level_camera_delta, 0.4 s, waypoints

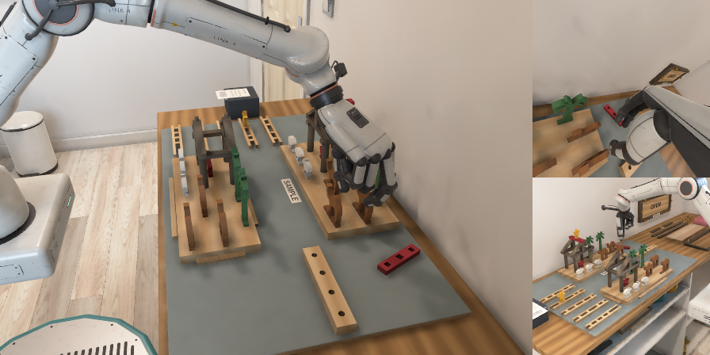R 184 488 703, -1 100 1, 78 1 -63, 40, tips 21 36 176, 34 97 178, 9 97 178, -14 57 94, -30 55 84. Base. Camera 630, -1 54 84, 100 1 0

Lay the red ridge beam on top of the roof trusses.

R582569430499529499500t500500500m500500500r500500500l500500500 B500500500
